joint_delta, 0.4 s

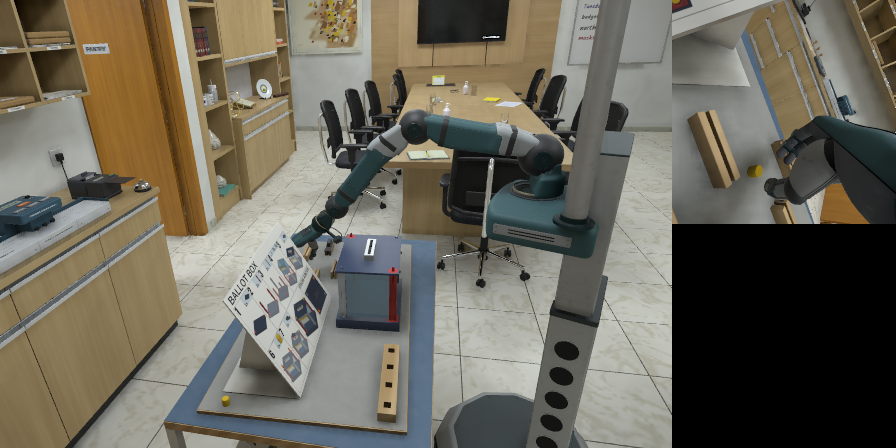R joints -18 71 71 -5 -30, 732 218 73, 23 -24 -94, 75 66 1, 33, tips 15 23 124, 21 71 126, 4 70 125. Torso joints 817. Base. Camera -136 1274 807, 52 -75 -41, -83 -55 -4

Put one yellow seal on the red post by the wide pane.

R500552463486500499t499499500m500500500 B500500500
